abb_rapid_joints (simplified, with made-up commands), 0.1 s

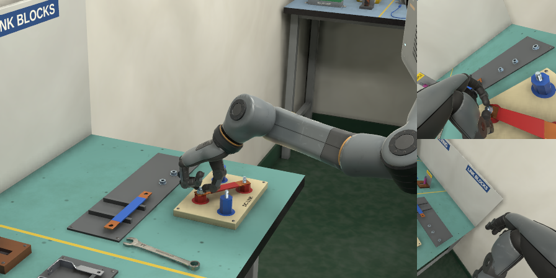R joints 74 71 -28 109 -102 102 -132, 494 -155 453, 0 0 -100, 100 0 0, 96, tips 17 -13 122, 29 106 124, 6 107 125, -18 107 121. L joints 23 53 -46 111 24 -59 50, 570 185 39, 0 -1 -100, -99 15 0, 0, tips 17 -34 108, 25 -57 109, 6 -44 72, -13 -40 64. Torso joints 722. Camera 445 1500 719, 8 -92 -39, -100 -9 2
T_ROB_R: MoveAbsJ [74.0,71.4,-28.1,109.0,-102.5,102.5,-132.1], v10, fine, tool0;
T_ROB_R: g_MoveTo 96.0;
T_ROB_R: Set_thumb [16.8,-12.7,121.9];
T_ROB_R: Set_index [29.1,105.9,123.5];
T_ROB_R: Set_middle [5.6,107.0,124.6];
T_ROB_R: Set_ring [-18.0,106.8,121.1];
T_ROB_L: MoveAbsJ [22.7,52.7,-46.5,110.7,24.4,-58.9,50.5], v10, fine, tool0;
T_ROB_L: g_MoveTo 0.3;
T_ROB_L: Set_thumb [16.8,-33.6,107.5];
T_ROB_L: Set_index [24.9,-57.1,108.9];
T_ROB_L: Set_middle [5.6,-43.8,71.8];
T_ROB_L: Set_ring [-13.2,-40.1,64.0];
Set_torso [722.3];

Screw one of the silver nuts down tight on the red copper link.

T_ROB_R: MoveAbsJ [74.1,71.3,-28.1,108.9,-102.5,102.5,-132.2], v10, fine, tool0;
T_ROB_L: MoveAbsJ [23.9,55.4,-47.3,110.3,31.1,-53.3,41.4], v150, fine, tool0;
T_ROB_L: g_MoveTo 0.0;
T_ROB_L: Set_thumb [18.0,-37.6,106.2];
T_ROB_L: Set_index [24.9,-53.5,107.3];
T_ROB_L: Set_middle [5.6,-43.7,72.5];
T_ROB_L: Set_ring [-13.1,-40.1,64.7];
